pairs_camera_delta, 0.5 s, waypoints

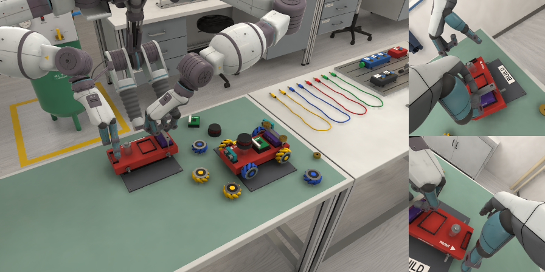R -294 14 997, 1 76 65, 51 56 -66, 85, tips 22 -14 152, 21 129 153, 9 54 93. L -141 -9 1084, -2 74 67, 86 -33 40, 0, tips 24 -43 133, 27 -71 136, 9 -56 79. Base. Camera 780, -1 -77 -64

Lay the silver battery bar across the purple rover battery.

R: position x=+0 y=+0 z=+0 grip=-1 thumb thumb_x=+0 thumb_y=+0 thumb_z=+0 index index_x=+0 index_y=+0 index_z=+0 middle middle_x=+0 middle_y=+0 middle_z=+1 | L: position x=+0 y=+11 z=+9 grip=+1 thumb thumb_x=+2 thumb_y=-12 thumb_z=-5 index index_x=+2 index_y=+11 index_z=-6 middle middle_x=+0 middle_y=+0 middle_z=+0 | base forward=+0 left=+0 turn_left=+0.0
